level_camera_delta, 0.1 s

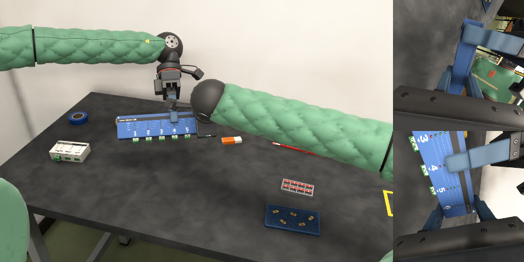R 7 492 784, -9 71 70, -9 -71 70, 60. L -67 483 786, 9 71 -70, 9 -71 -70, 28. Camera 627, -1 55 83, 100 1 0

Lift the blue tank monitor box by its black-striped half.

R499500501500500500520 L500500500500500500472
